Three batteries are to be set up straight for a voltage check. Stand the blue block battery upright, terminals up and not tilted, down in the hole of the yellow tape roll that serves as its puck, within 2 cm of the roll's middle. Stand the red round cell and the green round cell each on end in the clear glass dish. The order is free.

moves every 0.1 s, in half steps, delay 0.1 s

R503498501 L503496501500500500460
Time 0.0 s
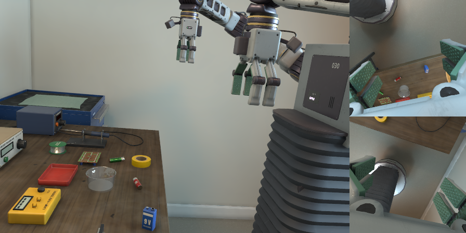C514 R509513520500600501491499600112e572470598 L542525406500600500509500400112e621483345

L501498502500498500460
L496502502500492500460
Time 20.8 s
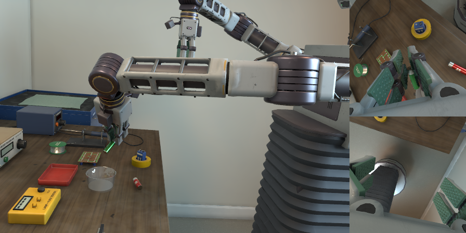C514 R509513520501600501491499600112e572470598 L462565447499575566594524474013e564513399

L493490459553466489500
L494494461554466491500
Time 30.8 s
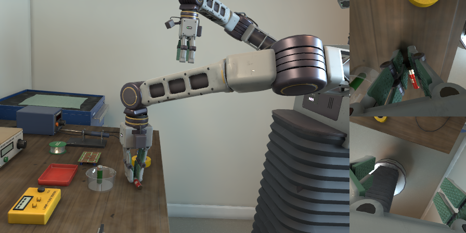C514 R510513520501600501491499600112e572470598 L477593443500600500592499539013e563503400

L504486498
L502470499501500502500
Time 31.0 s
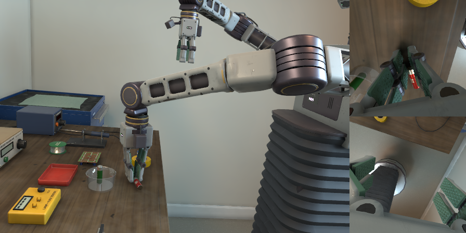C514 R509513520501600501491499600112e572470598 L477592443500600500592500539013e564503400

L496438496508500503500
L488414490517498503500
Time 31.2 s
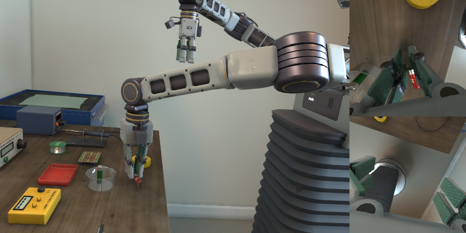C514 R509513520501600501491499600112e572470598 L477586443499600503592500539013e564500398

L474420484535496507500
L462442479551494512500
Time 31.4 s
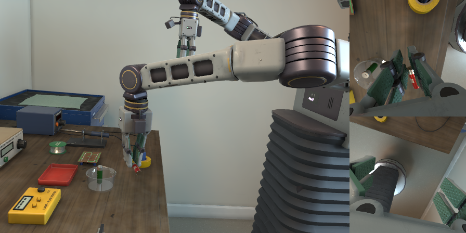C514 R510513520501600501491500600112e572470598 L474577442497599514591497540013e566499393

L459464471560494517500
L458476470561494519500
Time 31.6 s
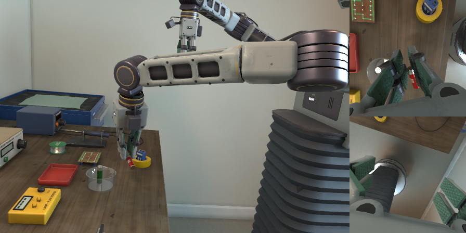C514 R510513520501600501491499600112e572470598 L469573439490593535591494541013e569503386

L465482471560494521500
L472482471559492524500
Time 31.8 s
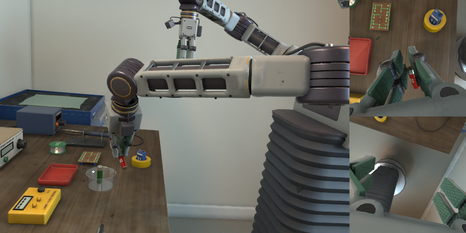C514 R509513520501600501491499600112e572470598 L465571436483582555591491542013e572510380

L479482471555492526500
L485484470554494527500
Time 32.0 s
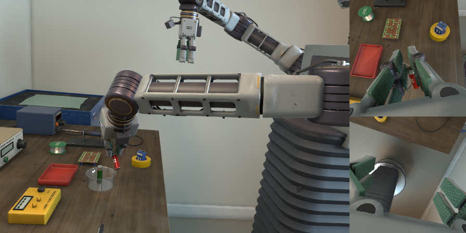C514 R510513520501600501491499600112e572470598 L462569432472563573590491542013e576517375

L489486470552494528500e525570483
L493490472550494529500e523568493
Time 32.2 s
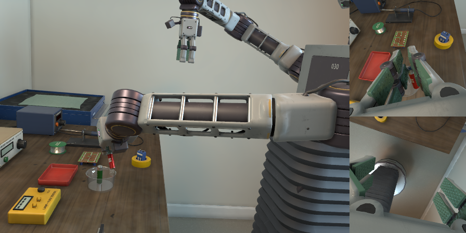C514 R510513520501600501491499600112e572470598 L461568430467550580590492542013e579524372

L498492474547494530500
L501496475544494529500
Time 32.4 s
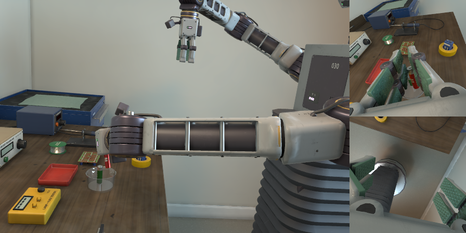C514 R510513520501600501491499600112e572470598 L460567427461531587590495543013e582531371

L503502479538494526500
L504510487531496522500
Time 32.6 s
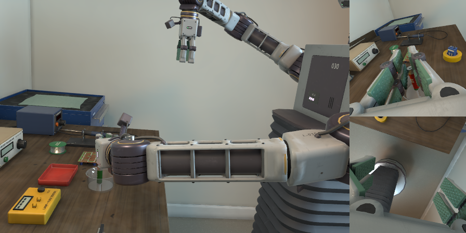C514 R510513520501600501491499600112e572470598 L460567424456511589590498544013e584538372

L505512493521498516500
L504514498513498509500
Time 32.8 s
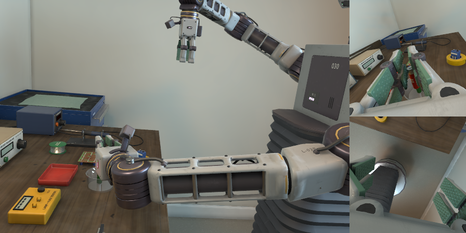C514 R510513520501600501491499600112e572470598 L460568423456504590590500544013e584543374

L503508501507498505500
hold
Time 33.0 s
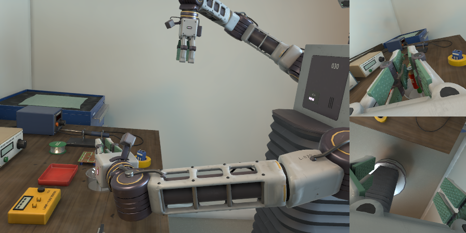C514 R509513520501600501491499600112e572470598 L460570423455500589589500545013e584544376

hold
hold
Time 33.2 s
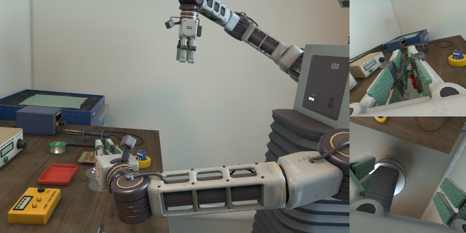C514 R510513520501600501491499600112e572470598 L460570423455500589589500545013e584545376

hold
hold
L504494503
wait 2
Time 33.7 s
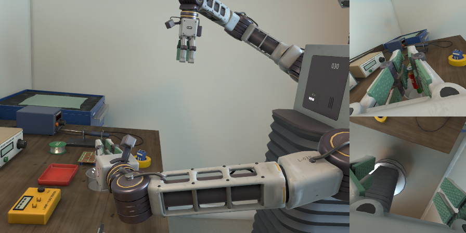C514 R509513520501600501491499600112e572470598 L460570423455500589589500545013e584545375

hold
L503500501
L503504501
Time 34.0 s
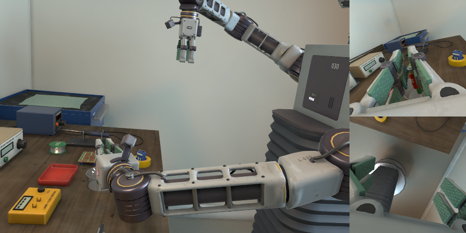C514 R510513520501600501491499600112e572470598 L460570423455500589589500545013e584545376

L502506504
L502506504
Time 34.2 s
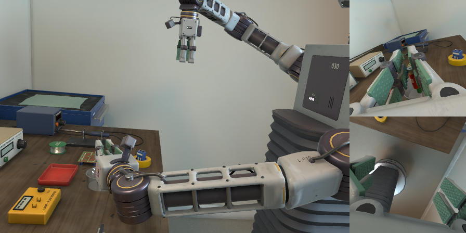C514 R510513520501600501491499600112e572470598 L460571423455500589589500545013e584545376

L504508503
L503508501
